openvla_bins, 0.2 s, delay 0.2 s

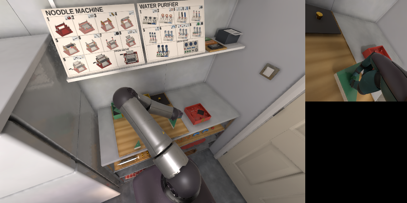R 171 137 956, 0 67 74, 53 -63 57, 1, tips 15 35 124, 16 58 126, 7 44 69, -10 40 61, -22 40 55. Base. Camera 1697, 0 -67 -74

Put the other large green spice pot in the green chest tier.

86 113 135 128 115 114 0 128 128 128 128 128 128 128 128 128 128 128 128 128 128 128 128 128 128
